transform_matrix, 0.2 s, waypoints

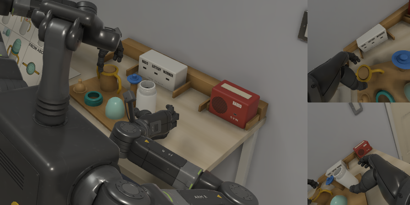R 448 126 112, 49 80 -35, 85 -52 1, 77, tips 15 1 125, 21 93 126, 4 93 125, -12 94 122, -28 95 107. L 508 412 102, 0 -1 -100, -96 -30 1, 72, tips 15 -3 125, 24 -90 126, 6 -91 125, -10 -40 66, -21 -39 59. Base. Camera -353 -722 957, 56 59 -57, 76 -65 7
right matrix: 0.174 0.852 0.494 0.448 0.302 -0.524 0.796 0.126 0.937 0.010 -0.349 0.112; gripper: 0.077; thumb: 0.015 0.001 0.125; index: 0.021 0.093 0.126; middle: 0.004 0.093 0.125; ring: -0.012 0.094 0.122; little: -0.028 0.095 0.107
left matrix: 0.296 -0.955 -0.004 0.508 -0.955 -0.296 -0.005 0.412 0.004 0.005 -1.000 0.102; gripper: 0.072; thumb: 0.015 -0.003 0.125; index: 0.024 -0.090 0.126; middle: 0.006 -0.091 0.125; ring: -0.010 -0.040 0.066; little: -0.021 -0.039 0.059
base: 0.000 0.000 0.000

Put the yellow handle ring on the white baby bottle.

right matrix: 0.164 0.843 0.513 0.445 0.267 -0.538 0.799 0.129 0.950 0.006 -0.314 0.104; gripper: 0.078; thumb: 0.015 0.001 0.124; ring: -0.013 0.094 0.122
left matrix: 0.295 -0.955 -0.001 0.508 -0.955 -0.295 -0.005 0.412 0.005 0.003 -1.000 0.102; index: 0.024 -0.091 0.126; middle: 0.006 -0.092 0.125; ring: -0.010 -0.040 0.065; little: -0.021 -0.039 0.060
